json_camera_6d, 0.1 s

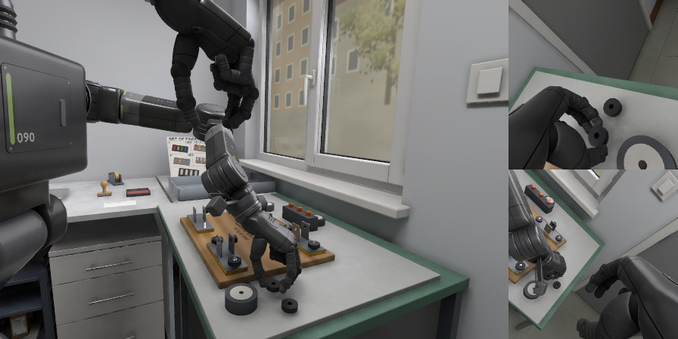R -51 -66 337, -2 99 15, 81 -8 58, 37, tips 15 21 124, 24 72 125, 6 73 125, -10 40 66, -22 39 59. L 38 217 520, -2 99 15, -98 -5 20, 21, tips 15 -28 124, 24 -65 125, 6 -63 125, -9 -40 59, -21 -40 54. Base. Camera 335, 2 -99 -15
{"right": {"position": [-0.051, -0.066, 0.337], "rotation": [-0.583, -0.135, 0.801, 0.813, -0.076, 0.578], "gripper": 0.037, "thumb": [0.015, 0.021, 0.124], "index": [0.024, 0.072, 0.125], "middle": [0.006, 0.073, 0.125], "ring": [-0.010, 0.040, 0.066], "little": [-0.022, 0.039, 0.059]}, "left": {"position": [0.038, 0.217, 0.520], "rotation": [-0.208, 0.143, -0.967, -0.978, -0.051, 0.203], "gripper": 0.021, "thumb": [0.015, -0.028, 0.124], "index": [0.024, -0.065, 0.125], "middle": [0.006, -0.063, 0.125], "ring": [-0.009, -0.040, 0.059], "little": [-0.021, -0.040, 0.054]}, "base": [0.000, 0.000, 0.000]}

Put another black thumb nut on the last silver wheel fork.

{"right": {"position": [-0.052, -0.066, 0.337], "rotation": [-0.583, -0.134, 0.802, 0.813, -0.076, 0.578], "gripper": 0.037, "thumb": [0.014, 0.021, 0.124], "index": [0.024, 0.072, 0.126], "middle": [0.006, 0.072, 0.125], "ring": [-0.010, 0.040, 0.066], "little": [-0.021, 0.039, 0.059]}, "left": {"position": [0.028, 0.183, 0.531], "rotation": [-0.280, 0.140, -0.950, -0.960, -0.063, 0.274], "gripper": 0.006, "thumb": [0.016, -0.040, 0.121], "index": [0.023, -0.059, 0.124], "middle": [0.005, -0.057, 0.123], "ring": [-0.010, -0.040, 0.057], "little": [-0.021, -0.041, 0.053]}, "base": [0.000, 0.000, 0.000]}
